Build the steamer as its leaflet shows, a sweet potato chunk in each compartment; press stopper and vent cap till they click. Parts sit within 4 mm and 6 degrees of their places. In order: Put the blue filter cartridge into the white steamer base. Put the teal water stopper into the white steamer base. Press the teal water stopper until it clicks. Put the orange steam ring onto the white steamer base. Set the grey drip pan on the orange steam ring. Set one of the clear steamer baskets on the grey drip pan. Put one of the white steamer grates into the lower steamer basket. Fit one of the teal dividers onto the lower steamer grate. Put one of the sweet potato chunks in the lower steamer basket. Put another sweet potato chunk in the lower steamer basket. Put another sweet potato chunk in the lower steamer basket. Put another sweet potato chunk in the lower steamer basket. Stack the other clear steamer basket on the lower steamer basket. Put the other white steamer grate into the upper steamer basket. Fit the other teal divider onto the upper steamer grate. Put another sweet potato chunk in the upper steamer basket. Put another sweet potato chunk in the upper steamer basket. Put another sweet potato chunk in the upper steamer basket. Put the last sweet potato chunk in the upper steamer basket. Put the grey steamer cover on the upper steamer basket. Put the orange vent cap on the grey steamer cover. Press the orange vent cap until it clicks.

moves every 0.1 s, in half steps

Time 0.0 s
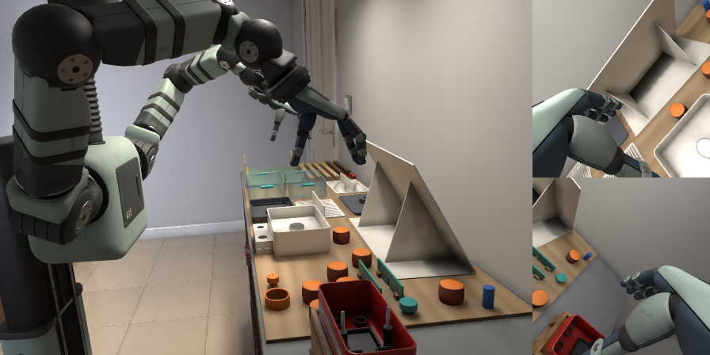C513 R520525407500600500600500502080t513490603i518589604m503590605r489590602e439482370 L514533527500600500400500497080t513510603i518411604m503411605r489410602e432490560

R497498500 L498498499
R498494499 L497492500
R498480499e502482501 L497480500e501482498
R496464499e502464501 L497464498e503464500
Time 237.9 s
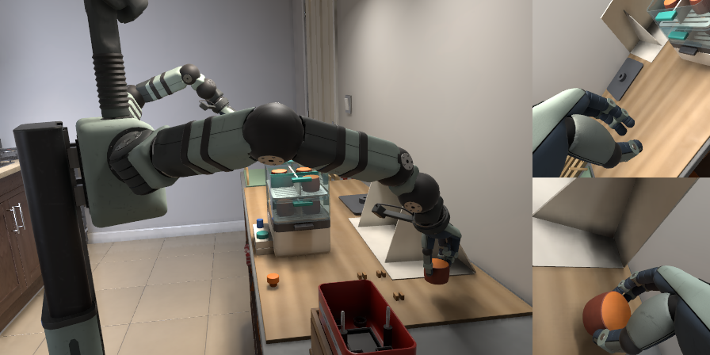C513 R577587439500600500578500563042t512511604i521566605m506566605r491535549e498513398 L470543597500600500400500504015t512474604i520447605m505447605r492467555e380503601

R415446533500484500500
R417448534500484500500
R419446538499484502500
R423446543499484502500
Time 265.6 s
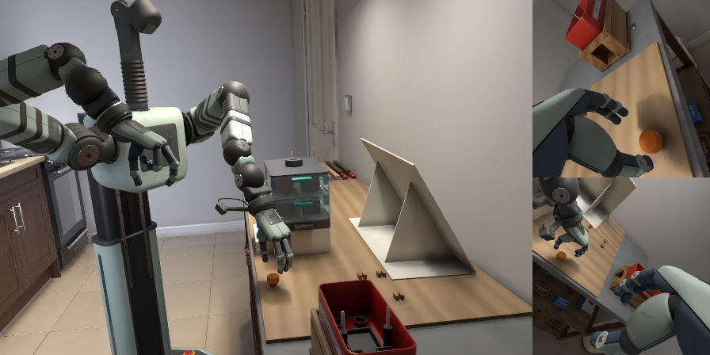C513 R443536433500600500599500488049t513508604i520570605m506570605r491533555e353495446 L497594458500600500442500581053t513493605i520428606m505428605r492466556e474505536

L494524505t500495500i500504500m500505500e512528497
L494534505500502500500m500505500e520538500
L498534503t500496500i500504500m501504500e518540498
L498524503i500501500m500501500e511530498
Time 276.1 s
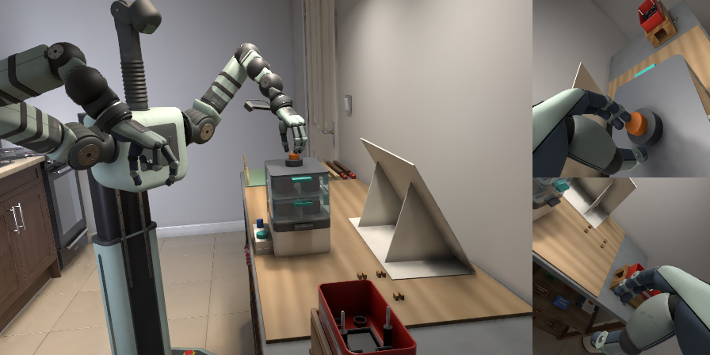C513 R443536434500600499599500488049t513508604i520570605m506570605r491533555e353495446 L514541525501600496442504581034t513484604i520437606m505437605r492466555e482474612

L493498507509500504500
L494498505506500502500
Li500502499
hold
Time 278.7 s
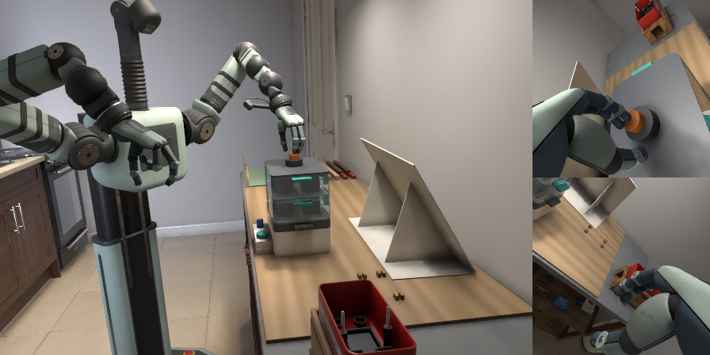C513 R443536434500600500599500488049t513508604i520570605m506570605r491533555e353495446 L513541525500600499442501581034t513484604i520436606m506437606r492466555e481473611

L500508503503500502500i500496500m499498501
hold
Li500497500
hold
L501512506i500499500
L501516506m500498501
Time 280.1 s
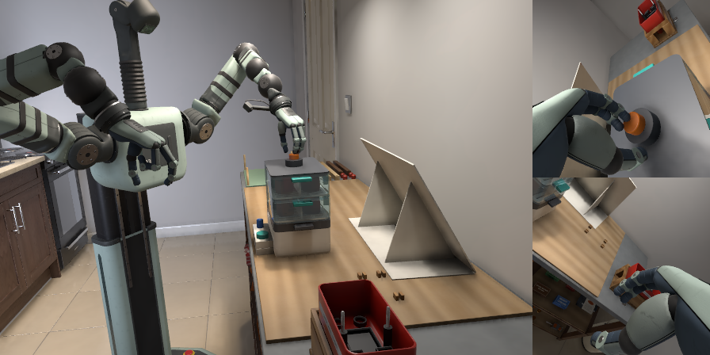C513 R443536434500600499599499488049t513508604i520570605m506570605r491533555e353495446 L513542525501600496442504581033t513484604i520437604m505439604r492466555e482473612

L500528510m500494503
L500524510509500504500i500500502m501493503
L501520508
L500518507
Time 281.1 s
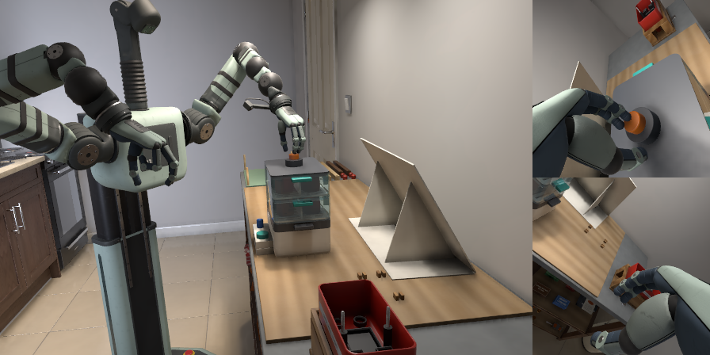C513 R443536433500600500599500488049t513508604i520570605m506570605r491533555e353495446 L513541525501600498442502581035t513484604i520436606m505437606r492466555e481473611

L500532507i499502499
L501536508m500495501
L501536508i500502500
L500538510
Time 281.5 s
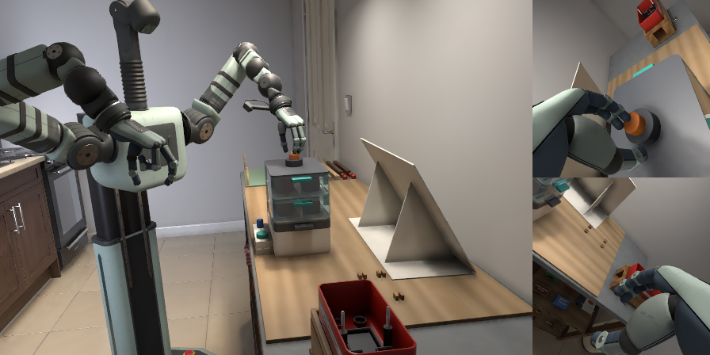C513 R443536434500600499599500488049t513508604i520570605m506570605r491533555e353495446 L513542524502600496442504581034t513484604i520437605m505438604r492466555e482473611

L500540510
hold
Lm500494503
L500542510
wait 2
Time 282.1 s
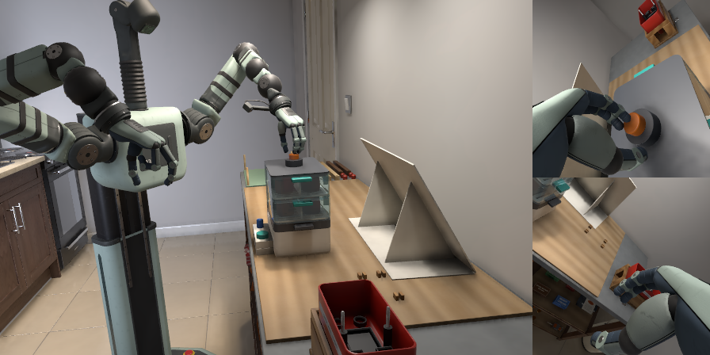C513 R443536434500600499599499488049t513508604i520570605m506570605r491533555e353495446 L514542524502600496442505581033t513484604i520438605m505438604r492466555e482473612

L499526512t500502500i500499502m500491503
L500510510t500503500i500497502m500489503
L503500500i500498501m500490502
L504494491i500498500
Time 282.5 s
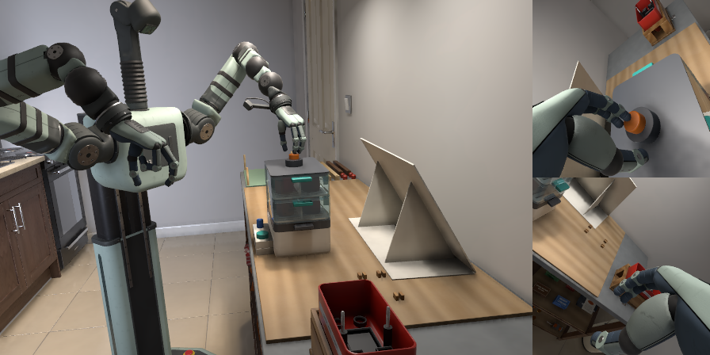C513 R443536433500600500599500488049t513508604i520570605m506570605r491533555e353495446 L514541525500600499442501581040t513486604i520436606m505431607r492466555e481472611

L505494479m500497500
L503496475m500505499
L500498486i500500499m500506498
L500498497m500505499
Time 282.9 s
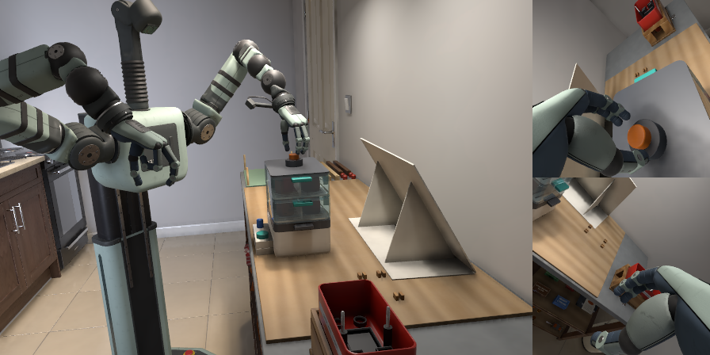C513 R444536433500600500599500488049t513508604i520570605m506570605r491533555e353495446 L515541520499600500442499581041t513487604i520434606m505432606r492466555e481471605

L499500502
hold
hold
hold
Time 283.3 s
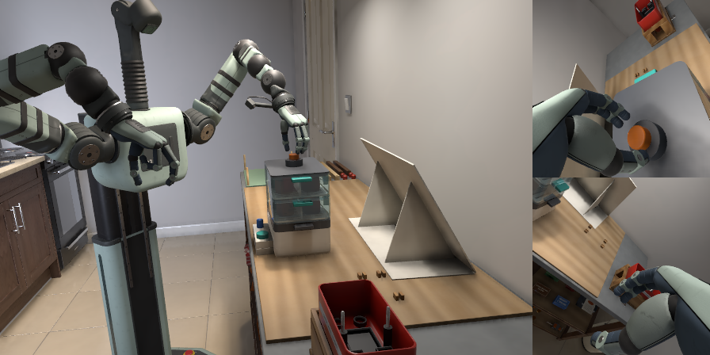C513 R444536433500600500599500488049t513508604i520570605m506570605r491533555e353495446 L515541520499600500442499581040t513487604i520434605m505434606r492466555e481471605

hold
L498500503
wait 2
L500506503
L500514503
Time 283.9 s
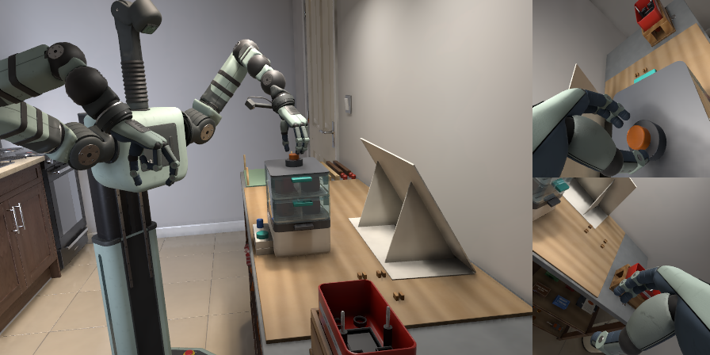C513 R443536433500600500599500488049t513508604i520570605m506570605r491533555e353495446 L515541520499600500442499581040t513487604i520434605m505434606r492466555e481471605

L500516503497500500500
L502512504
hold
L498502503
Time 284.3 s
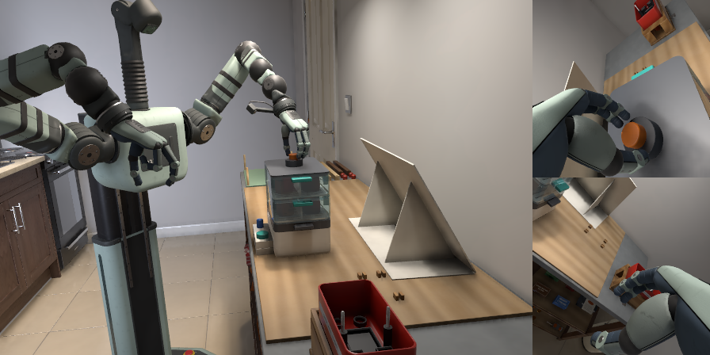C513 R444536433500600500599500488049t513508604i520570605m506570605r491533555e353495446 L515544520499600499442500581040t513487604i520434605m505434606r492466555e483473605

hold
hold
Lt500499500i500502500m500502500
Lt500495500i500505500m500506500
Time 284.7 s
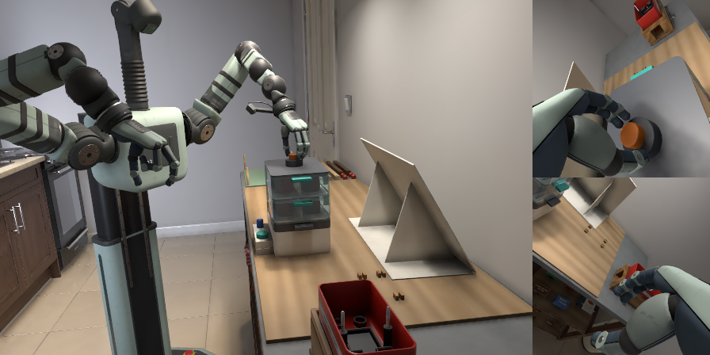C513 R443536433500600500599500488049t513508604i520570605m506570605r491533555e353495446 L515544520499600499442500581038t513486604i520435605m505435606r492466555e483473605

Lt500492500i500508500m500509500
Lt500489500i500510500m500510500
Lt500494500i500505500m500506500
Lt500497500m500505500
Lt500497499i500502499m500502498
Lt501492498i499504499m500504498r500499498
Lr500500497
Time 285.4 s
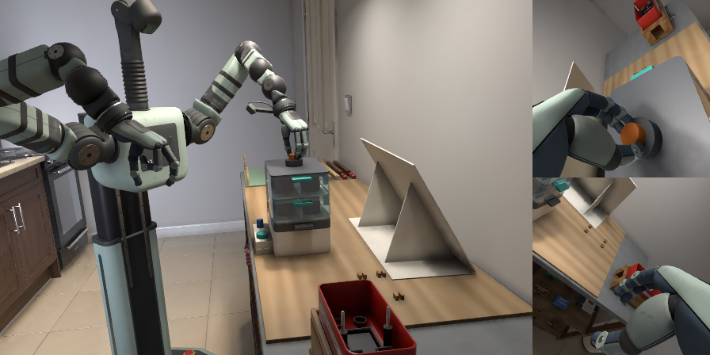C513 R444536433500600500599500488049t513508604i520570605m506570605r491533555e353495446 L515544520499600499442500581022t513478604i520444605m505444605r492466554e483473605

Lt501491498i499505499m500505499
Lr500500498
Lm500505498r500500498
Lr500500498
L499498502
L499496502r500500498
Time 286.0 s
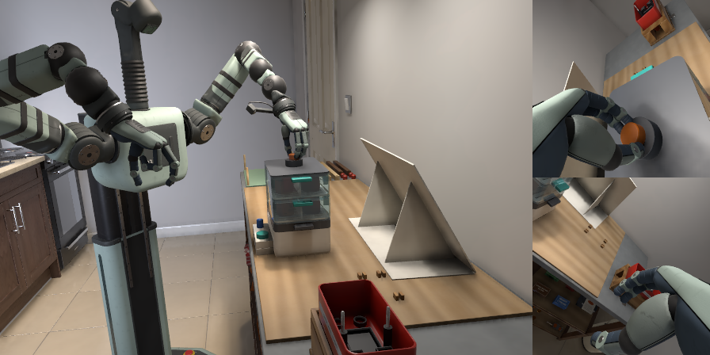C513 R444536433500600500599500488049t513508604i520570605m506570605r491533555e353495446 L515544520499600499442500581021t513478604i520444605m505445605r492466550e483473605

L499492502
hold
L499492504t500491498r500499499
hold
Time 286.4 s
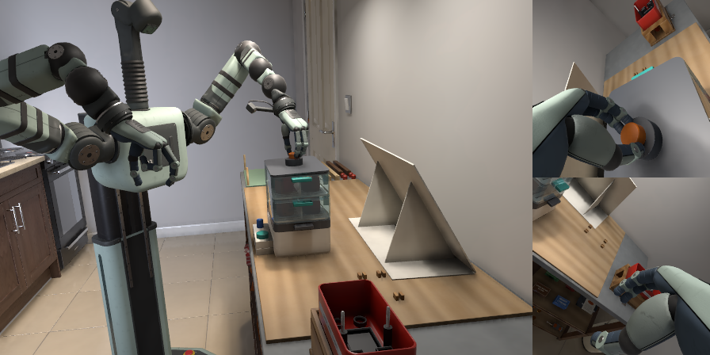C513 R444536433500600500599500488049t513508604i520570605m506570605r491533555e353495446 L515543520499600499442500581021t513478604i520444605m505445605r492466549e482472606

hold
L499498502r500499499
hold
hold
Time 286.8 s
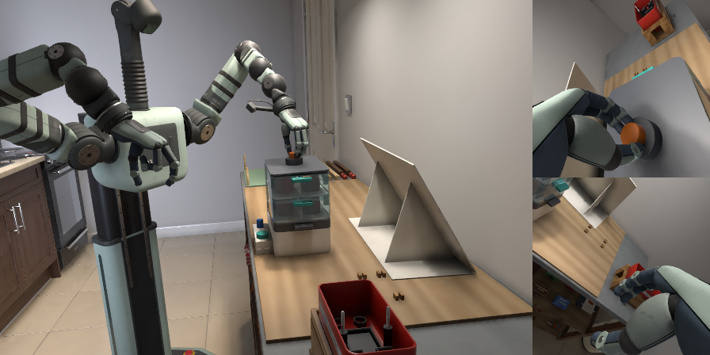C513 R444536433500600500599500488049t513508604i520570605m506570605r491533555e353495446 L515543520499600499442500581021t513478604i520444605m505445605r492465547e482472606

L499502502
L498504503
L498504503
L500504503
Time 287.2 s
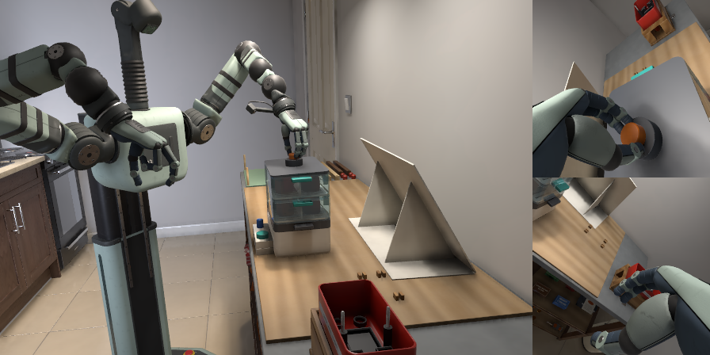C513 R443536433500600500599500488049t513508604i520570605m506570605r491533555e353495446 L515544520499600499442500581021t513478604i520444605m505445605r492464547e483472605

hold
L498500503
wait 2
Lt500495499i500502500m500502500
Lt501500500i500500501m500501500
Lt500501500i500499500m500499500
Lt500501500
Lt500501500i500499499m500499499
Lt500501500i500499500m500499500
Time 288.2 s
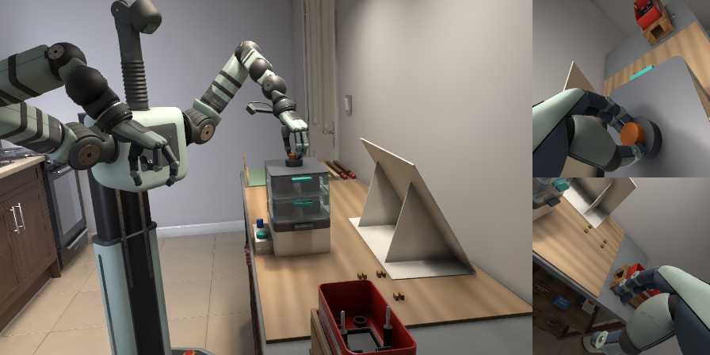C513 R444536433500600500599500488049t513508604i520570605m506570605r491533555e353495446 L515544520499600499442500581024t513480605i520442605m505443605r492464547e483473605

Lt500505500i500495500m500494500
Lt500508500i500492500m500489500r500501504
Lt500510500i500490500m500489500r500502505
Lt500511500i500489500m500490500r500502505
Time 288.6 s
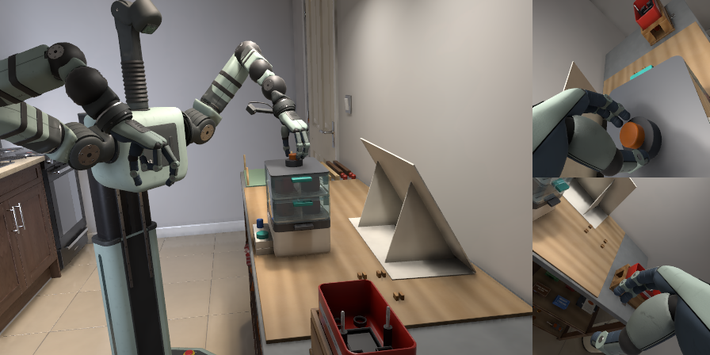C513 R443536433500600500599500488049t513508604i520570605m506570605r491533555e353495446 L515544520499600499442500581043t513488605i520433605m505432605r492466551e483473605

Lt500511500i500489500m500490500r500501504
Lt500511500i500489500m500489500r500500503
Lt500511500i500489500m500489500
Lt500511499i500490500m500489500
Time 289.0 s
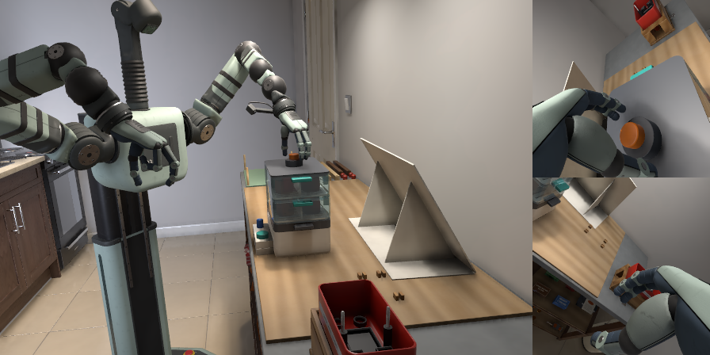C513 R444536433500600500599500488049t513508604i520570605m506570605r491533555e353495446 L515544520499600499442500581072t513502605i520418606m505419606r492466555e483473605

Lt500510499i500493500m500490500r500500501
Li500495499
hold
hold
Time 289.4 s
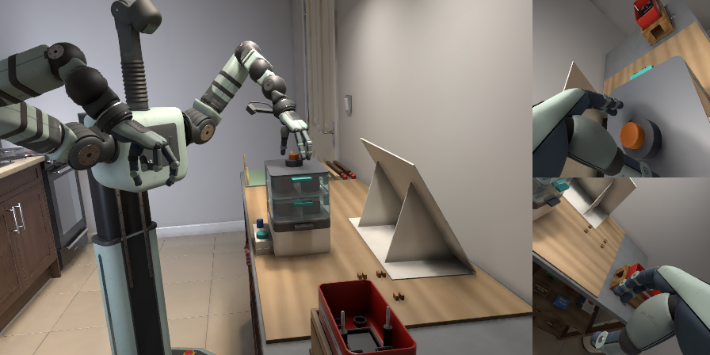C513 R443536433500600500599500488049t513508604i520570605m506570605r491533555e353495446 L515544520499600499442500581080t512510603i520412605m505411606r492467556e483473605

L504494515
L513484534500502500500
L523478558
L532480579500502500500e499522570
